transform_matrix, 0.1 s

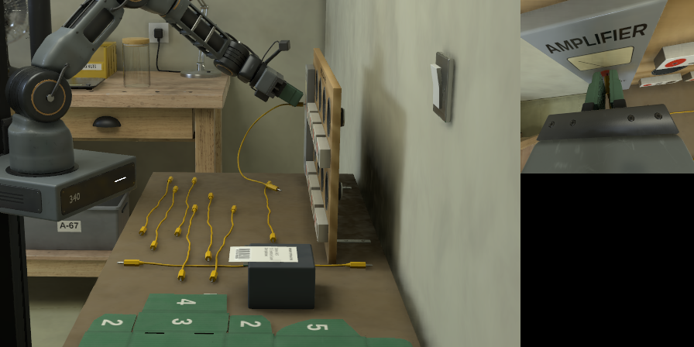R 450 509 217, 78 36 -52, 42 -91 0, 11. Base. Camera 1282 -1489 568, -41 88 -25, 91 42 1
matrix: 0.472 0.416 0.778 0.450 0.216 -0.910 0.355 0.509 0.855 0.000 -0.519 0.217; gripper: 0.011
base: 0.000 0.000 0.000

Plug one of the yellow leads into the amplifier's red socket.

matrix: 0.466 0.415 0.781 0.461 0.212 -0.910 0.357 0.515 0.859 -0.001 -0.512 0.218; gripper: 0.001
